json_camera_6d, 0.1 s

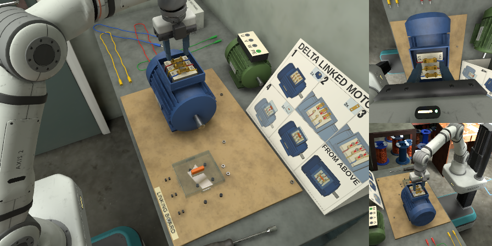R -22 -210 803, 5 61 79, 92 -33 20, 45. Base. Camera 754, -5 -62 -78
{"arm": {"position": [-0.022, -0.210, 0.803], "rotation": [-0.385, -0.718, 0.579, 0.922, -0.333, 0.200], "gripper": 0.045}, "base": [0.000, 0.000, 0.000]}

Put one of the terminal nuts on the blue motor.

{"arm": {"position": [-0.002, -0.200, 0.779], "rotation": [-0.410, -0.709, 0.574, 0.911, -0.351, 0.216], "gripper": 0.045}, "base": [0.000, 0.000, 0.000]}
